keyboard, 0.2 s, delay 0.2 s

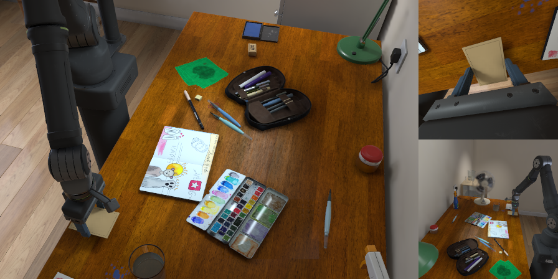R -282 854 493, 0 100 0, -26 0 -96, 73. Camera 903, 1 75 66, 100 -1 0

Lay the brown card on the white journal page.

> d35 r1 w26 q1 x3
